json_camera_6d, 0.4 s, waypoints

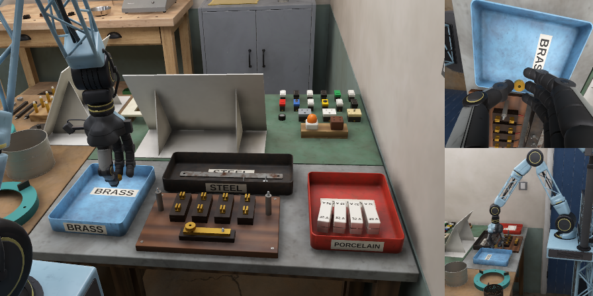R -275 66 1115, 6 87 49, 7 -50 87, 21, tips 0 -22 176, 30 17 178, 0 22 179, -30 18 178. Camera 686, -6 -86 -50
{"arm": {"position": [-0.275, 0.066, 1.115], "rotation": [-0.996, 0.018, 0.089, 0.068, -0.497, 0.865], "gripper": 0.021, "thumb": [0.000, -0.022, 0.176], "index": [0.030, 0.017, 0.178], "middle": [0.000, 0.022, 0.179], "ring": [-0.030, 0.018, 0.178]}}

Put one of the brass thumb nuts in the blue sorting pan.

{"arm": {"position": [-0.283, 0.087, 1.135], "rotation": [-0.983, -0.035, 0.178, 0.171, -0.503, 0.847], "gripper": 0.005, "thumb": [0.000, -0.019, 0.175], "index": [0.030, 0.016, 0.178], "middle": [0.000, 0.017, 0.178], "ring": [-0.030, 0.018, 0.177]}}
